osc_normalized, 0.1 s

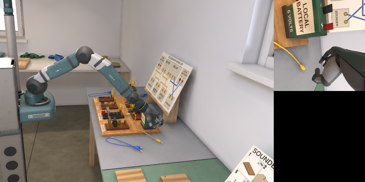R 696 -331 82, 14 -59 -80, 98 21 2, 10, tips 17 29 106, 17 65 108, 6 43 74. Base. Camera 38 -1443 755, 39 86 -33, 92 -39 7

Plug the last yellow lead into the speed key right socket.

[0.011, -0.038, -0.038, 0.000, -0.001, -0.011, 0.78, 0.000, 0.000, 0.000, 0.000, 0.000, 0.000, 0.000, 0.000, 0.000, 0.000, 0.000, 0.000]
